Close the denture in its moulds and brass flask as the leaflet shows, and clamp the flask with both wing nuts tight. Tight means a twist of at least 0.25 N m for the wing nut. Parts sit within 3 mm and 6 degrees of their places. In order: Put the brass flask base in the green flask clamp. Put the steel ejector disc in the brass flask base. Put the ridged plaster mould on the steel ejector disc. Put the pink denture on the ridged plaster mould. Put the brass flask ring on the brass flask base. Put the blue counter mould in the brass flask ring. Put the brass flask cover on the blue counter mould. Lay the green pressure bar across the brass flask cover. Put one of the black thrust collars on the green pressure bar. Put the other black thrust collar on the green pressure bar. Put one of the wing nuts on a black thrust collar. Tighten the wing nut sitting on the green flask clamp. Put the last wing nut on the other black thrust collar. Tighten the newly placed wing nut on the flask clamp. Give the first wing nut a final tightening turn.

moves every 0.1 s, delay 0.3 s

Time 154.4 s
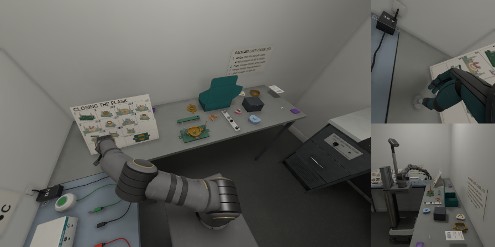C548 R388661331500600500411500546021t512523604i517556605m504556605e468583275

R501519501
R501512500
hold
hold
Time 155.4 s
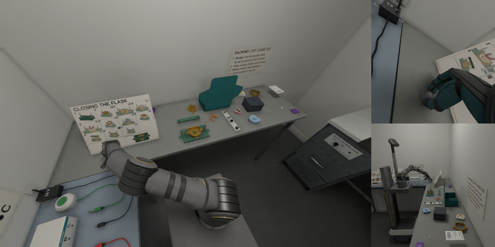C548 R389670332500600500411500546021t512523604i517556605m504556605e467587278

Rt500505500i500495500m500495500
Rt500504500i500495500m500495500
Rt500504500i500495500m500495500
Rt500499500i500499500m500495500
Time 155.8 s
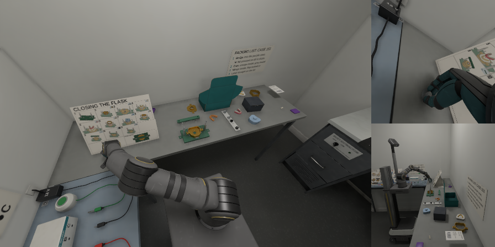C548 R389670332500600500411500546010t513528605i517550605m504550605e467587278

Rt500503499i500497499m500499500
Rt501509497i500495498m500499499
Rt501512496i500494497
Rt501510497i500494498m500498498
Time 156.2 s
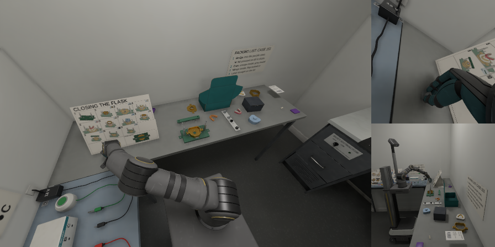C548 R389670332500600500411500546007t513528605i518548606m503546606e467587278

Rt501509497m500497498
Ri499494498m500496498
hold
R501492501
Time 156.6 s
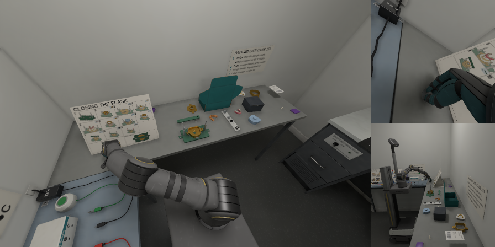C548 R389670332500600500411500546004t513531604i518547605m503547605e467587278

R501479501t501510498i499494498
R504461502t501510497
R509444503i499493498e512472488
R519433507e518463488
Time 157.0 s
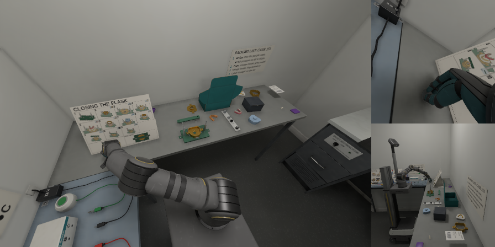C548 R389668332500600500411500546004t513531604i518547605m503547605e468586277

R531431511t501511496i500492497m501496498e524457490
R545437517i500491497m501495498e531454495
R557447522e536454500
R566458525t501512496i499492497e540457504
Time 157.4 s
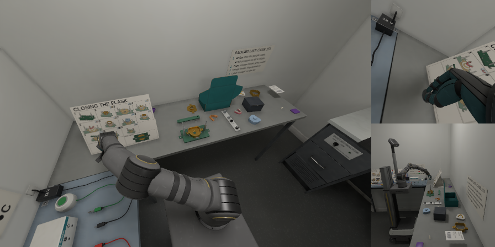C548 R394649333499600500411499546003t513531604i518547606m503547605e473575274

R572468527e542461506
R576474529e543466508
R577478529500499499500e543471509
R577479530e542476509
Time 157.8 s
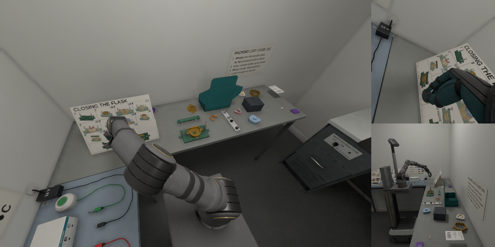C548 R412634340499600500411499546003t513531604i518546606m504547605e485561275

R578481530e540480509
R578484530e537484509
R579487530e533487509
R579490530e528491509
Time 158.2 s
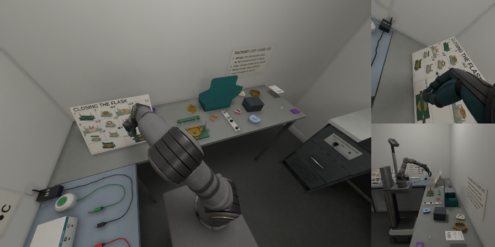C548 R436627349499600501411499545003t513531604i518547606m504547605e498552277

R579492530e522494510
R579495530e515498512
R578497530
R578501530
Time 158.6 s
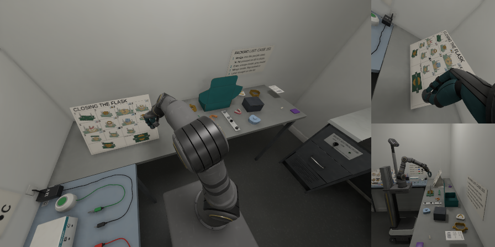C548 R461624359499600501411499545003t513531604i518547606m504547605e508548280

R578505530
R576514529
R573525527
R564540524500499500500e493524547
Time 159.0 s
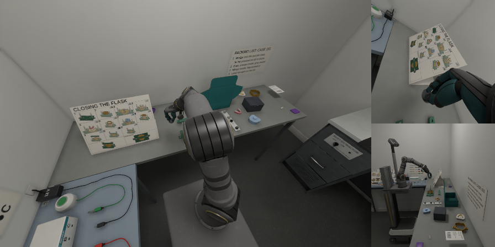C548 R486623368499600500411499545003t513531604i518547606m504547605e511549286

R554554521
R540564516
R527570510
R516565505
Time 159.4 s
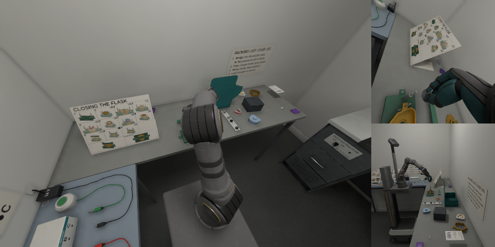C548 R508634376499600500410499544003t513531604i518546606m504547605e509556300

R508555502e498526527
R504538501
R501522500
hold
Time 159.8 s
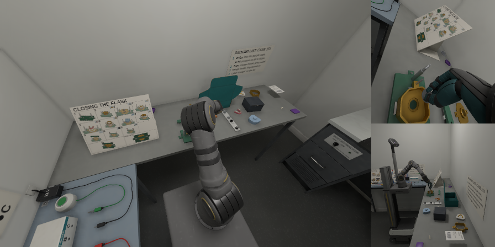C548 R515655378499600500410499544003t513531604i518546606m504547605e509565312

hold
hold
hold
hold
